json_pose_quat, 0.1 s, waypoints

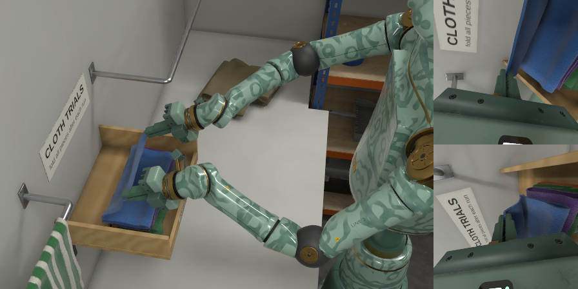R 695 -4 478, 89 9 -44, -44 -6 -90, 2. L 691 224 483, 89 0 -46, -46 0 -89, 3. Base. Camera 319 1028 1566, 13 -68 -72, -98 -18 0
{"right": {"position": [0.695, -0.004, 0.478], "rotation": [0.389, -0.634, 0.565, -0.356], "gripper": 0.002}, "left": {"position": [0.691, 0.224, 0.483], "rotation": [0.369, -0.604, 0.603, -0.368], "gripper": 0.003}, "base": [0.000, 0.000, 0.000]}

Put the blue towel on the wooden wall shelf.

{"right": {"position": [0.670, -0.005, 0.448], "rotation": [0.380, -0.670, 0.551, -0.320], "gripper": 0.000}, "left": {"position": [0.665, 0.224, 0.452], "rotation": [0.365, -0.606, 0.606, -0.363], "gripper": 0.006}, "base": [0.000, 0.001, 0.000]}
